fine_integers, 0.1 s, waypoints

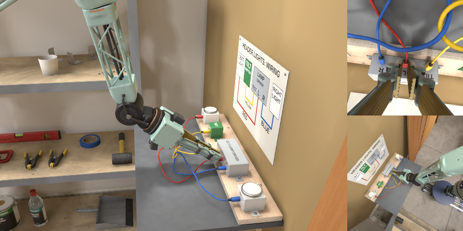R 943 300 63, 81 0 -58, 0 100 0, 10. Camera 694 -598 689, 11 88 -46, 99 -12 0
94320,29964,6259,33,21938,-21,1048

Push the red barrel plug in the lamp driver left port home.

94383,29886,6259,6,21815,54,3177
